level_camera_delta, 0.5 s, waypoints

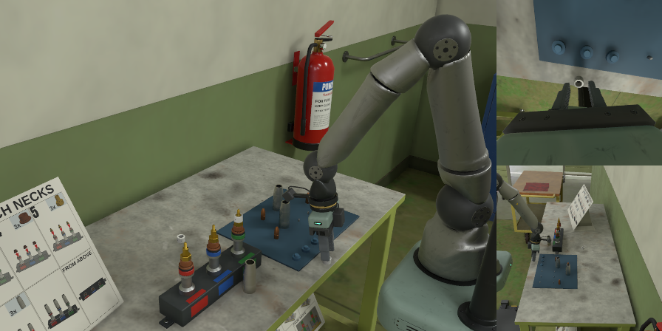R 210 672 965, 16 99 -7, 38 0 92, 35. Base. Camera 1525, 1 42 91, 100 -2 0

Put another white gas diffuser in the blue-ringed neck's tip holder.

R499517500 B500500500
